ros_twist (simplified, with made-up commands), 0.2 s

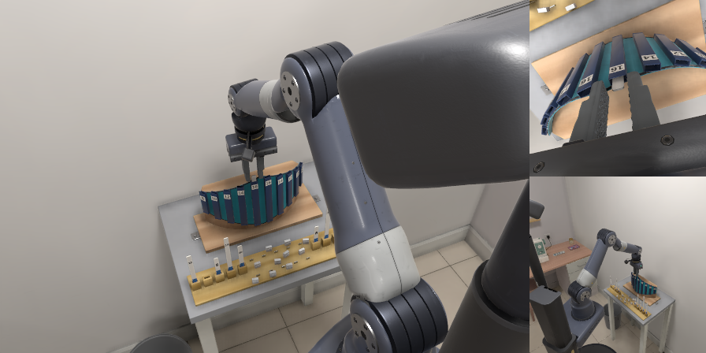R 556 -175 212, 1 -1 -100, 51 86 0, 21. Base. Camera -66 370 976, 53 -50 -68, -71 -70 -4

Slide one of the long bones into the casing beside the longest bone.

twist: {linear: {x: -0.001, y: 0.006, z: 0.046}, angular: {x: 0.00, y: 0.00, z: 0.00}}
gripper: {position: 0.021}
cmd_vel: {linear: {x: 0.000, y: 0.000}, angular: {z: 0.00}}
